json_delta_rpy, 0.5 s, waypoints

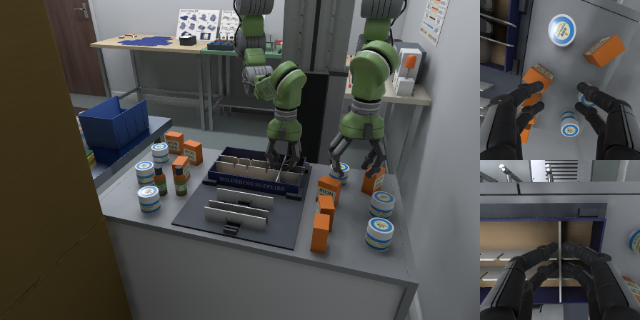R 414 -15 38, 0 1 -100, -2 100 1, 4, tips 18 -10 146, 18 11 146, -18 10 146, -18 -10 146. L 501 173 109, 0 0 -100, -27 96 0, 52, tips 18 34 146, 18 -34 146, -18 -34 146, -18 34 147. Base. Camera 1230 110 522, -83 -26 -50, -30 96 -1

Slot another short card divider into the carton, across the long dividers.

{"right": {"position": {"x": 5.3, "y": -3.2, "z": 23.8}, "rotation": {"roll": 0.0, "pitch": 0.0, "yaw": 3.4}, "grip": 0.11, "thumb": {"thumb_x": 0.0, "thumb_y": -4.8, "thumb_z": 0.1}, "index": {"index_x": 0.0, "index_y": 4.0, "index_z": 0.1}, "middle": {"middle_x": 0.0, "middle_y": 4.9, "middle_z": 0.1}, "ring": {"ring_x": 0.0, "ring_y": -5.0, "ring_z": 0.1}}, "left": {"position": {"x": -0.3, "y": -0.3, "z": 0.2}, "index": {"index_x": 0.0, "index_y": -0.8, "index_z": 0.5}, "middle": {"middle_x": 0.0, "middle_y": -0.8, "middle_z": 0.5}, "ring": {"ring_x": 0.0, "ring_y": -0.2, "ring_z": -0.4}}, "base": {"forward": -0.1, "left": -0.4, "turn_left": 0.0}}
